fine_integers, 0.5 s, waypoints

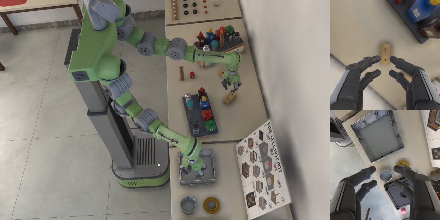R 411 -529 228, 0 0 -100, 92 -39 0, 40, tips 19 -28 146, 18 28 147, -18 28 146, -18 -28 146. L 668 34 136, 1 2 -100, -78 62 1, 20, tips 18 18 146, 18 -18 147, -18 -18 146, -18 18 146. Base. Camera 424 -1126 1612, -9 57 -82, 99 -1 -11
41143,-52926,22841,-26149,-17351,-3,3989,1853,-2789,14640,1842,2799,14671,-1842,2758,14649,-1842,-2798,14625,66849,3378,13644,-13590,28129,274,2028,1824,1806,14643,1842,-1823,14650,-1842,-1798,14609,-1842,1817,14633,0,0,0

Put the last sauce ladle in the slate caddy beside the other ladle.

41052,-52949,22862,-26144,-17347,-11,4005,1828,-2759,14638,1842,2808,14665,-1842,2788,14655,-1842,-2814,14623,66872,3376,12799,-13576,28066,246,2011,1824,1814,14642,1842,-1832,14646,-1842,-1805,14605,-1842,1826,14628,4,0,-1
